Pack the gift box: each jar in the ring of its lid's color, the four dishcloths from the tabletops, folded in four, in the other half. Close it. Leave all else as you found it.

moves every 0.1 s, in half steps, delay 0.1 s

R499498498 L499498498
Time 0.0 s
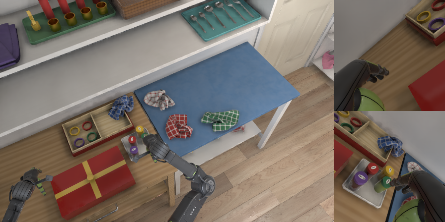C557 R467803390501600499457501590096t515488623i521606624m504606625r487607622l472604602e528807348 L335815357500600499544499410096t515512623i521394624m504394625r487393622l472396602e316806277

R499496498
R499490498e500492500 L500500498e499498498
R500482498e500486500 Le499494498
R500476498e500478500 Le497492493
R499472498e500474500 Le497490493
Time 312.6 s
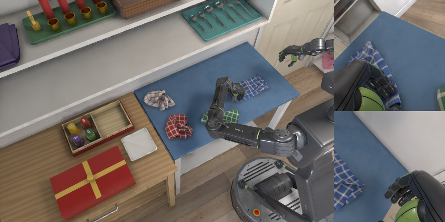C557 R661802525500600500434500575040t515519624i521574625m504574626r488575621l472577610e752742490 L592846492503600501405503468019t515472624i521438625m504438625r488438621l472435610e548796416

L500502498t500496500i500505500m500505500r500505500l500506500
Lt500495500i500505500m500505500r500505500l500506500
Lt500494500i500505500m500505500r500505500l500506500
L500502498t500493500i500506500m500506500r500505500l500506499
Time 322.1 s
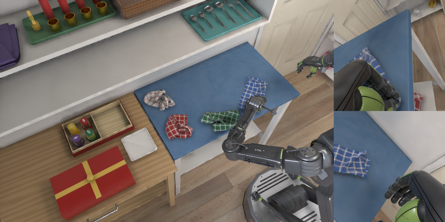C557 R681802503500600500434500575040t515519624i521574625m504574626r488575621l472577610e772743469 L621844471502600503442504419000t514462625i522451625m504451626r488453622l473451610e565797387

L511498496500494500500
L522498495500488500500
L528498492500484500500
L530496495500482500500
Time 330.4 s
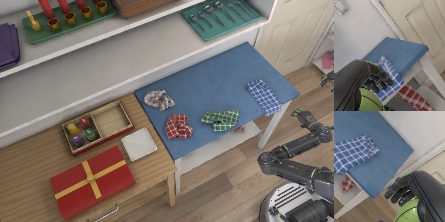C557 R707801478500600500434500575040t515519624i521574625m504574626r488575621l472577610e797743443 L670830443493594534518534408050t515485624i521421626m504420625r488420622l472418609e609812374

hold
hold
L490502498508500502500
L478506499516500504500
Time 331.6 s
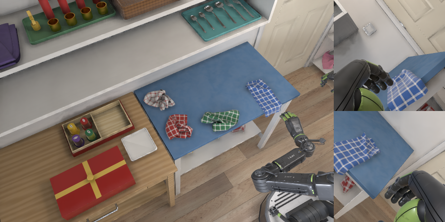C557 R707802478500600500434500575040t515519624i521574625m504574626r488575621l472577610e797743443 L653836446486572568511569429050t515485624i521421626m504420625r488420622l472418609e598815353

L454520504532502505500
L456518502531502507500
L463516502529502507500
L469512503523500505500
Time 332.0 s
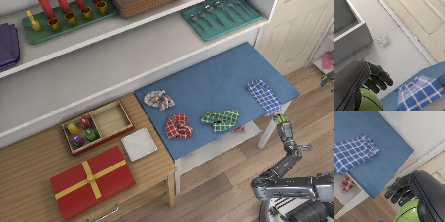C557 R707802478500600500434500575040t515519624i521574625m504574626r488575621l472577610e797743443 L643840448484554583506584446050t515485624i521421626m504420625r488420622l472418609e597816345

L477508503518500504500
L485506501512500503500
L492502498506500501500
hold
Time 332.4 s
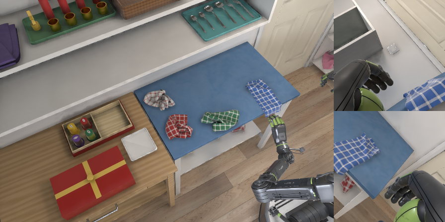C557 R707802478500600500434500575040t515519624i521574625m504574626r488575621l472577610e797743443 L638842449483542589503591458050t515485624i521421626m504420625r488420622l472418609e598817343

hold
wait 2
R497498497500502502500
R493500494497504505500
R489504493492506508500
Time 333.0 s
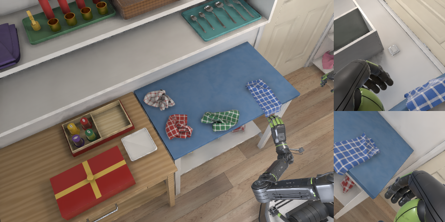C557 R706802478499600500435499576040t515519624i521574625m504574626r488575621l472577610e797743443 L637842449483541590503591459050t515485624i521421626m504420625r488420622l472418609e598817343

R486506491489508512500
R480506489486510515500
R475506486483514519500
R469508485481516520500e490504508
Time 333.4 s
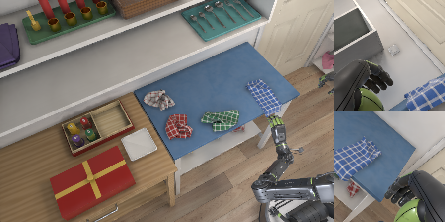C557 R703803476491599493439500579040t515519624i521574625m504574626r488575621l472577610e797744444 L637842449483541590503591459050t515485624i521421626m504420625r488420622l472418609e598817343

R467510484476518523500e490504508
R463510481471522526500e492510508
R461508481468526530500e492512508
R460508478464526531500
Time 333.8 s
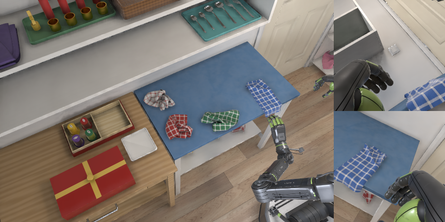C557 R695805472472594478450505587040t515519624i521574625m504574626r488575621l472577610e795746446 L637842449483541590503591459050t515485624i521421626m504420625r488420622l472418609e598817343

R457506480460528532500
R455506479455532533500
R455504479451534534500e487518511
R457502480447534535500e483514510
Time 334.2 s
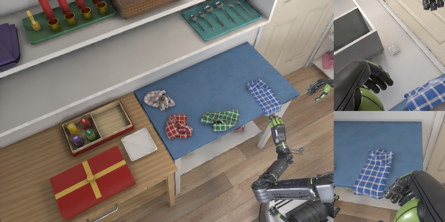C557 R685807468446575462467522592040t515519624i521574625m504574626r488575621l472577610e793750448 L637842449483541590503591459050t515485624i521421626m504420625r488420622l472418609e598817343

R457502482440536535500
R458502486435538534500
R461500489433538534500e487530511
R465500492428538535500e483526510
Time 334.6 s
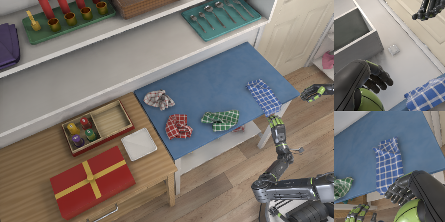C557 R674806464419539455481554582040t515519624i521574625m504574626r488575621l472577610e790755451 L637842448483541590503591459050t515485624i521421626m504420625r488420622l472418609e598817343

R468500495424538534500e488528509
R472502498421538533500e488532509
R478504499417536532500e488536506
R481512502413534531500e489540504
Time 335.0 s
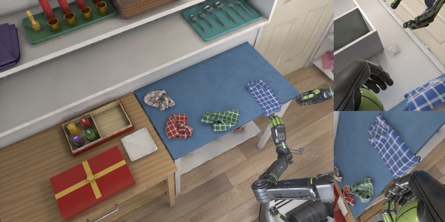C557 R666805464404495472482586547040t515519624i521574625m504574626r488575621l472577610e787761453 L637842449483541590503591459050t515485624i521421626m504420625r488420622l472418609e598817343

R484512507413534531500e485536503
R488516507413532531500e487536503
R493520504409530530500e491538502
R497522505408528532500e487540501
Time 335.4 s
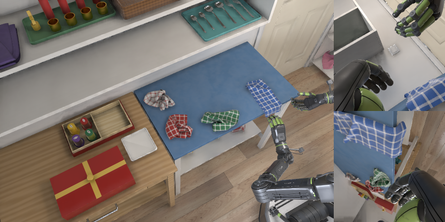C557 R663807467405468505468595499040t515519624i521574625m504574626r488575621l472577610e784769454 L637842449483541590503591459050t515485624i521421626m504420625r488420622l472418609e598817343

R501528506408526532500e490540500
R503530505410522533500e490542498
R503532503410520535500e491544496
R506534501412520535500e491540496
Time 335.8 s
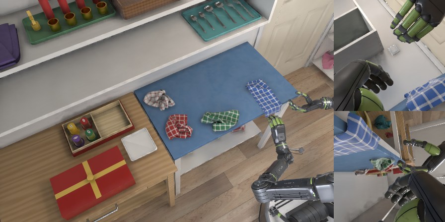C557 R663813470421467553440560447040t515519624i521574625m504574626r488575621l472577610e782778454 L637842449483541590503591459050t515485624i521421626m504420625r488420622l472418609e598817343

R508534500414518535500e493538494
R511534498418516536500e494538492
R511532496422514535500e494534492
R512534494426512536500e494536490
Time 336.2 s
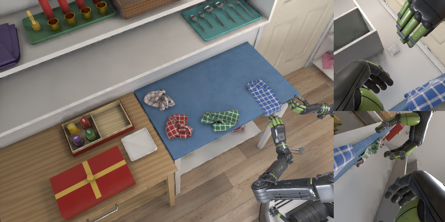C557 R665822472436491577423502436040t515519624i521574625m504574626r488575621l472577610e781786452 L637842449483541590503591459050t515485624i521421626m504420625r488420622l472418609e598817343

R512532494430512537500e494538488
R513530495434512536500e496534489
R514526493438510537500e496532489
R514524491442510536500e496530489
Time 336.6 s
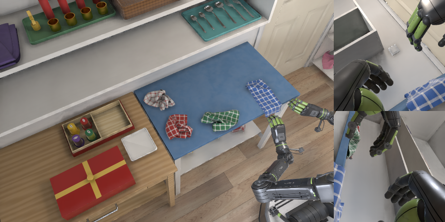C557 R668830471443518580424451457040t515519624i521574625m504574626r488575621l472577610e780793450 L637842449483541590503591459050t515485624i521421626m504420625r488420622l472418609e598817343

R514522493447510535500e496528489
R516522493453508532500e498526489
R516520493460508532500e498524489
R514516493463508528500e498522489
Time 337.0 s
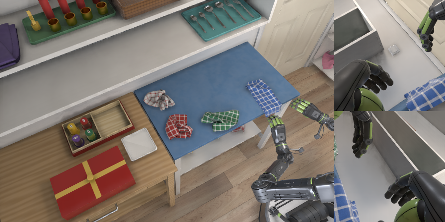C557 R671836470441534573439421488040t515519624i521574625m504574626r488575621l472577610e779799448 L637842448483541590503591459050t515485624i521421626m504420625r488420622l472418609e598817343

R513512495467506525500e498518489
R512510494472506524500e500516492
R512510494477504521500e497514493
R510510494480504516500
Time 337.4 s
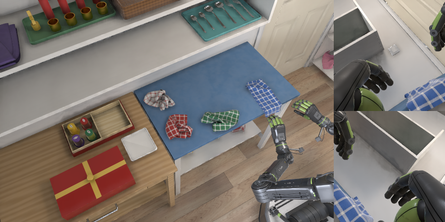C557 R674840468437539567456411512040t515519624i521574625m504574626r488575621l472577610e779804446 L637842449483541590503591459050t515485624i521421626m504420625r488420622l472418609e598817343

R509504498487504513500
R507502497489504510500
R505502497492502506500
hold
